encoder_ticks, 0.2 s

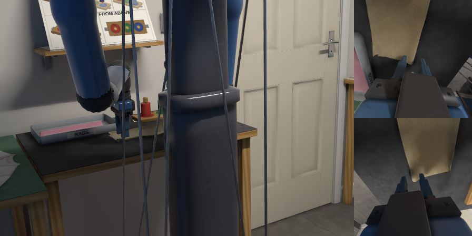R joints 6 5 100 0 -101 -94, 474 -254 37, 6 0 -100, 100 -3 6, 34. L joints -33 18 82 -2 -97 -59, 482 -39 37, 6 0 -100, -100 3 -6, 34. Torso joints 713. Base. Camera -940 496 474, 85 -45 -25, -48 -88 -5
2113,2100,3182,2051,901,981,34,1670,2248,2983,2027,945,1380,34,713,0,0,2048

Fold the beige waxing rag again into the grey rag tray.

2112,2114,3134,2049,904,982,34,1678,2266,2929,2045,955,1375,36,713,0,0,2048
